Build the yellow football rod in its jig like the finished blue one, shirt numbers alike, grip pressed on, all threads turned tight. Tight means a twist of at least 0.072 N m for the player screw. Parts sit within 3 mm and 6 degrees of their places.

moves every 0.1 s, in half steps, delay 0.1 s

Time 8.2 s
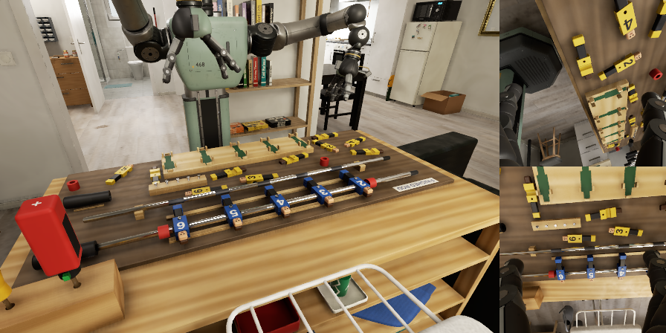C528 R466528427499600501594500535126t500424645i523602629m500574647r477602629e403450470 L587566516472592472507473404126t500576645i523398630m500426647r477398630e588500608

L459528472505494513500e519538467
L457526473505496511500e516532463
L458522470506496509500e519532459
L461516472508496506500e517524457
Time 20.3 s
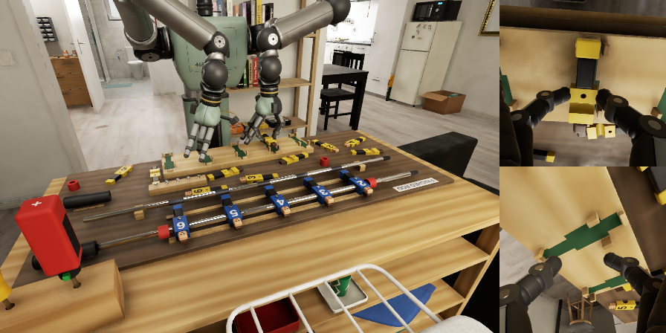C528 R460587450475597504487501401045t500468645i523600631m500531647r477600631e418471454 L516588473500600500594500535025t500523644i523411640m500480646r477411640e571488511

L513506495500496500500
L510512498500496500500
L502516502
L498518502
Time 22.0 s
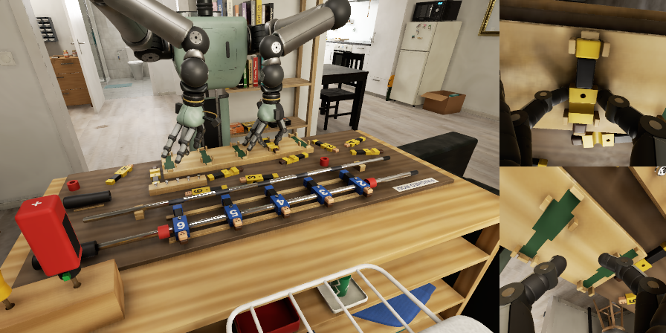C528 R450585441484598508457501410032t500474645i523602629m500524647r477602629e400474451 L518593472500600500593500537028t500524644i523411640m500478646r477411640e572492511

R437486449491556490500t500502500m500498500 L500496502t500511500i500493495m500489500r500494495
R440486452492552492500t500505499i500497502m500493498r500498502 L500474502t500516500i500492494m500487501r500489492
R445486455490550494500t500501500i500499500m500499500r500499500 L504452501500504500500t500515501i500492494m500487501r500492494e499468513
R452488462490544494500i500502498m500502501 L530452505500530498500t500512501i500495496m500488501r500490492e513466528
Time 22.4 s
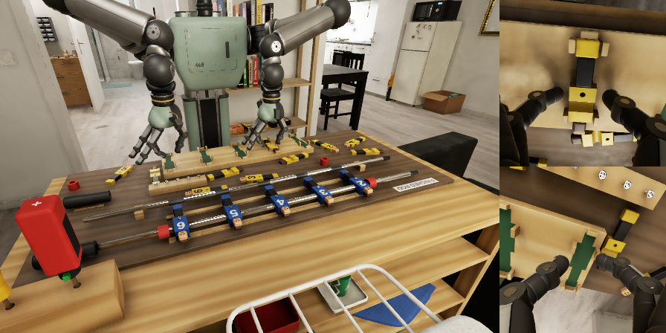C528 R437582429495600507424501435026t500476645i523601630m500520646r477602630e378480452 L518591472500600500593500537046t500533644i523406636m500469646r477408637e572491512

R458490467491538496500i500502498r500502498 L561464509500560500500t500507500r500496496e527472545
R467496473493530497500r500502498 L582478510500578500500i500496496m500495500r500493494
R479504480494520499500i500503498 L588490509500584500500i500496496r500496496
R488510491496510501500i500503498 L592496510500588500500r500496496
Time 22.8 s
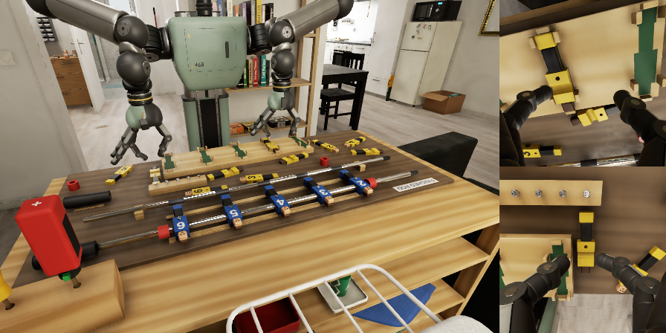C528 R428580422500600502409501459027t500477645i523598633m500522647r477599632e368482454 L529583473500600500600500500068t500544645i523401633m500458647r477401633e577485521

R496510499i500504496 L591494510500588500500i500498498r500498498
R498504502500500500500r500503498 L589494511500588498500e523492548
R500500502i500503497 L589494511500590498500e518490545
Rr500504496 L589494511500588498500i500498498e518496541
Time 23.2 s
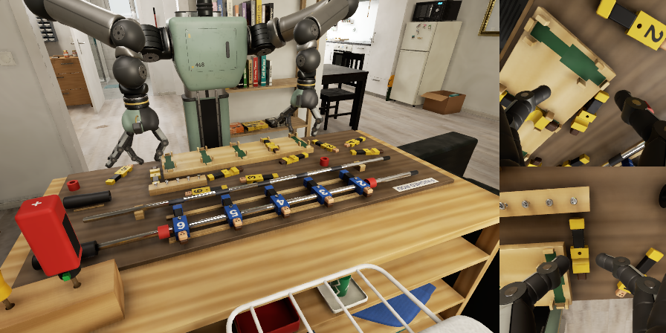C528 R426582420500600500407500463027t500477645i523599632m500522647r477599633e367483454 L548583475499600500579500439069t500545645i523403634m500457647r477397629e585484533

Ri500504496 L584496510500584498500e514500536
L570500509500570500500i500497497e510500524
Ri500504496 L557502508500556500500
Ri500504496 L536508504500536498500i500495496
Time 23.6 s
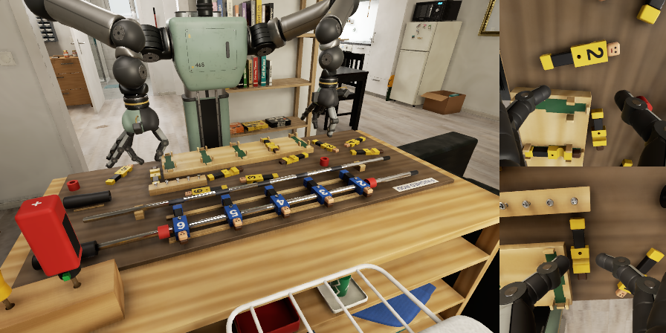C528 R427582420500600500407500463027t500477645i523599633m500522647r477602629e367483454 L566582477499600500531500405069t500545645i523405636m500457647r477397629e588484542

L517514502500516498500e503514495
Le503514493
Ri500504496 L500502502i500496496
R498498502 L498498502i500496497
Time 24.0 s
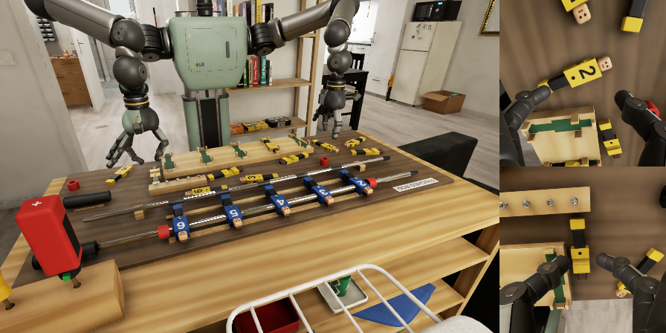C528 R427583420500600500407500463027t500477645i523598633m500522647r477602629e367483454 L571585477499600500514500401069t500545645i523401632m500457647r477397629e589486543

hold
Ri500504496 L498500502
R508502498500502500500 L498514502
R518504496 L498530502502500498500e503522485
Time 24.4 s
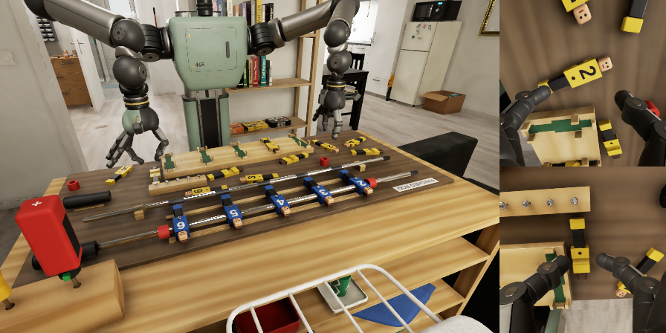C528 R427582420500600500407500463027t500477645i523598633m500522647r477602629e367483454 L571585477500600500514500401069t500545645i523398630m500457647r477397629e590486544

R520504496 L498540502e507536486
R514504497i500504496 L498544502
R506510501 L498540502
R500520502 L498532502
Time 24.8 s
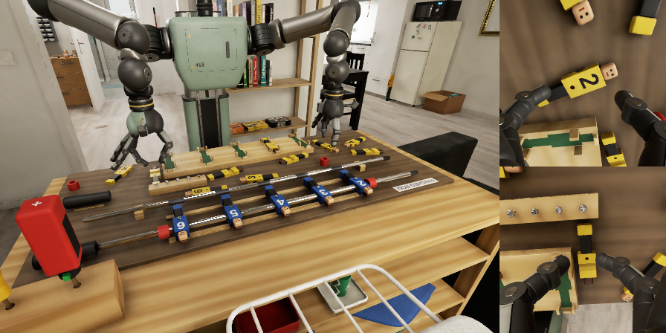C528 R430584419500600501407500464027t500477645i523598633m500522647r477602629e370483453 L571593478501600501514500401069t500545645i523397629m500457647r477397629e591492541

R498532502500500498500 L498522502
R498540500i500504496e499540486 L498514502
R498540500 L498506502e501512496
R498534502
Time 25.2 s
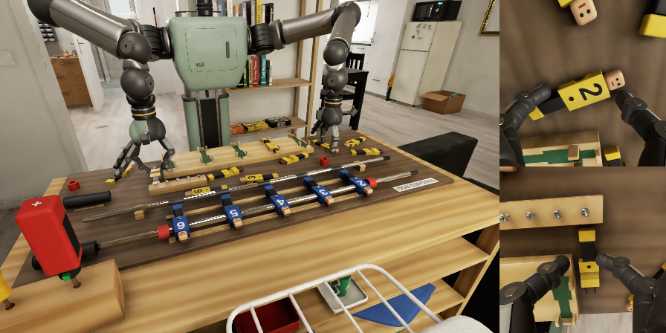C528 R430590419500600500407500464027t500477645i523598633m500522647r477602629e371488451 L571598478501600500514500401069t500545645i523397629m500457647r477397629e591494540

R498522502
R500512502i500504496
R500506502
hold
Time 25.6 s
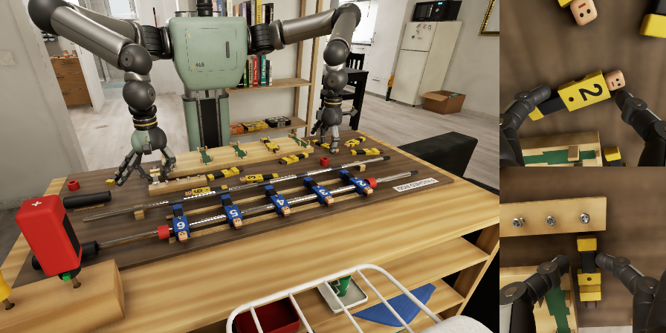C528 R430596419500600500407501464027t500477645i523597634m500522647r477602629e371492450 L571598478501600501514501401069t500545645i523397629m500457646r477397629e591495540

hold
Ri500504497
Rt500501501i500505495m500498500 Lt500498500m500502500
Rt500504501m500494500 Lt500495500m500505500
Rt500508500m500491500 L500500502t500491500m500509500
Rt500506500m500494500 Lt500493500m500507500
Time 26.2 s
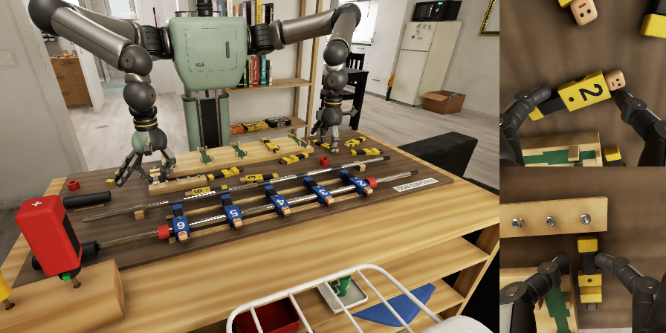C528 R430596419500600500407501464025t500477645i523599633m500520647r477602629e371492449 L571598478501600501514501401068t500544645i523397629m500458646r477397629e591495540

Rt500506500m500494500 Lt500496500i500501501m500507500r500502501
Rt500503500m500499500 Lt500492499i500506505m500512498r500506505
Rt500504499i500504497m500494498r500499501 Lt500489498m500516497r500506505
Rt500502500i500505496m500498500r500501500 L500492502i500506505r500506505
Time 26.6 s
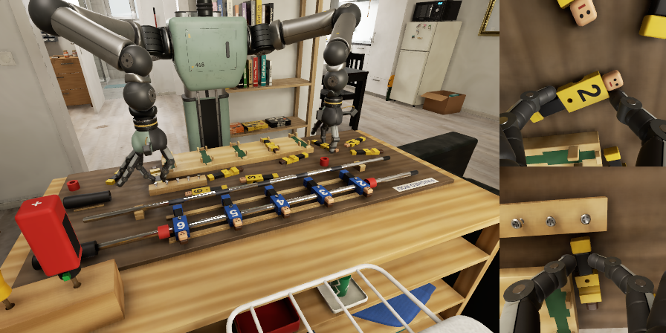C528 R430596419500600500407501464011t500484645i523598633m500513647r477602629e371492450 L571598478501600500514500401055t500538645i523399630m500465646r477400631e591495540

R498494502t500502499m500497499r500500501 L498480502t500488499i500506505m500514498r500506505
R498472502t500505498i500500499m500493497r500497503 L498468500i500506505r500507505
R498446502500504500500t500501500i500501499m500501500r500499500 L500460498i500507505r500507504
R504432507500522500500i500502498m500502501 L500466482500508500500t500490498m500516497r500507504
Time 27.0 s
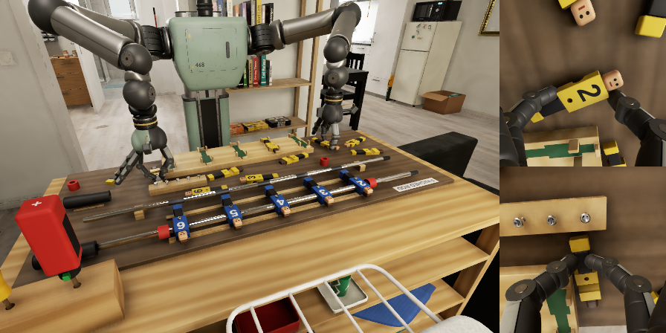C528 R430594419500600500407500464004t500487644i523601631m500509645r477602630e370491450 L571595478501600500514500401053t500536645i523406636m500465646r477407637e591494541

R508432517500544500500 L499476461500514500500r500507504
R514452527500566500500r500502498 L499490449500518500500i500503502r500507504
R521476538500582500500r500502498e508494498 L498500445500520500500i500504502r500507504
R524494544500590500500e513500495 L499506449498520500500r500507503
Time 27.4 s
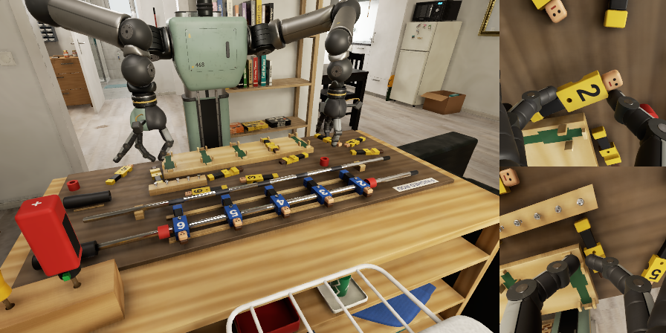C528 R432581422501600500400500494005t500487645i523600631m500510646r477598633e369487452 L571590470501600500506500400053t500536645i523412640m500465646r477416642e588491536

R526498543502590500500e518492496 L500504455498518500500
R527500545502592500500i500503497r500505496e520490496 L500502463500516500500i500503502
R527500545500592498500e517496494 L499502467498512500500i500504502
R525504546500592498500r500504496e517504492 L500502473498508500500
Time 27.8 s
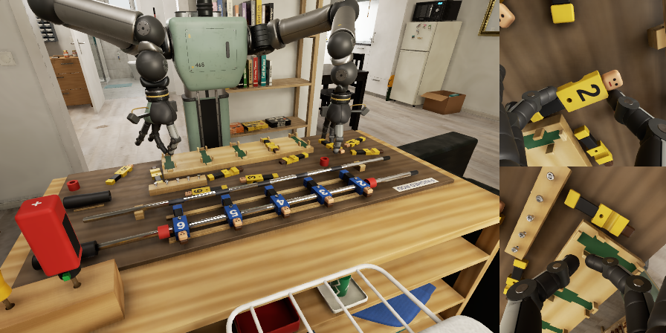C528 R438580431500600500418500557006t500487645i523600631m500510646r477598634e371485452 L572591460500600500492500400052t500536645i523416642m500465646r477423645e584491527

R524502544502592500500i500504497r500503497e518508490 L499500480498506500500
R524502544502590500500r500503497e525492494 L499500486
R525502546502592500500i500502498e530482497 L500500492i500502501
R525500546502592500500
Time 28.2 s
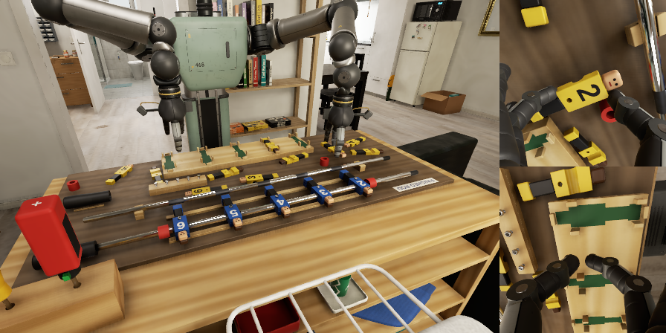C528 R443581440500600500473500596006t500487645i523602630m500510646r477599632e375485450 L572592455500600499487499401052t500536645i523419644m500465646r477423645e582492523

R525500546502594498500
R524502544500592498500r500504496
R524502544500592500500e528506489
R524504544502590500500e531502491
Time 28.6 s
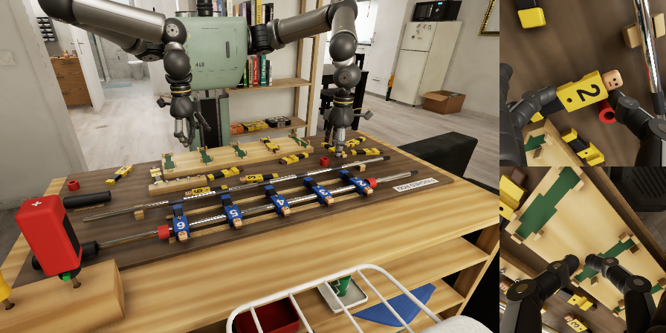C528 R449582450500600500540500592006t500487645i523603629m500510646r477600631e380485449 L572592454500600499487499401052t500536645i523421645m500465646r477423645e581492523

R524504542502586498500e533486499
R520506534502574498500e529486500
R514506527502560500500e524498497
R509512521502536500500 L498498500502500500500
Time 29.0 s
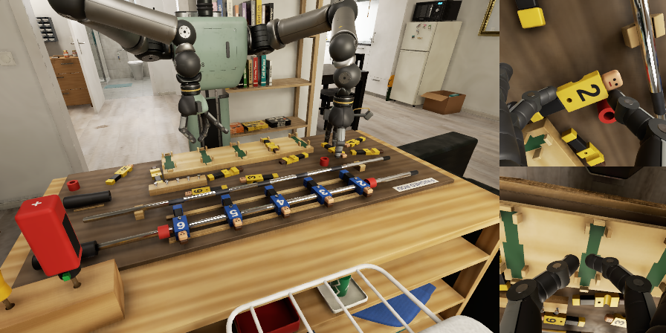C528 R454583458500600500586500551006t500487645i523603629m500510646r477600631e387483448 L572592454500600499487499401052t500536645i523421645m500465646r477423645e581492523

R505514511500518500500
R499510506 L496498501500500500500
hold
R498498502 L498496502
